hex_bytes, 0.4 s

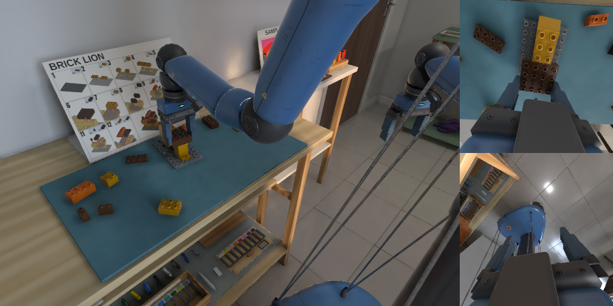R 512 448 736, 0 100 0, 98 0 21, 94. L -137 458 721, 0 100 0, 81 0 59, 62. Camera 539, 1 58 81, 100 -2 0

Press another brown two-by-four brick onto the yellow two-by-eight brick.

8017FF8008008008000008127FF7A77EA8108003AE
